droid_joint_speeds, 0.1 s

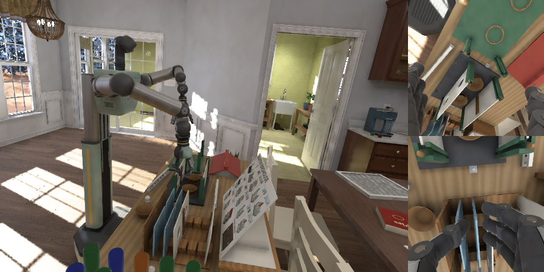R joints 105 52 -125 87 -63 7 125, 579 -402 221, 8 -1 -100, 100 0 8, 16, tips 0 -18 145, 23 16 147, 0 16 147, -23 16 147. L joints 117 42 -108 125 -70 12 25, 454 138 361, 9 -13 -99, 86 51 1, 126, tips 0 76 145, 23 -74 147, 0 -74 147, -23 -74 147. Torso joints 797. Base. Camera 752 -1429 709, -8 96 -27, 99 11 9

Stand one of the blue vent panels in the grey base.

[-0.14, 0.53, 0.27, -0.17, -0.20, -0.10, -0.67, 0.87, 0.000, 0.000, 0.000, 0.000, 0.000, 0.000, 0.000, 0.000, 0.000, 0.000, 0.000, 0.000, 0.01, -0.01, 0.01, 0.00, -0.01, 0.02, 0.01, 0.00, 0.000, 0.000, 0.000, 0.000, 0.000, 0.000, 0.000, 0.000, 0.000, 0.000, 0.000, 0.000, -0.007, 0.000, 0.000, 0.00]
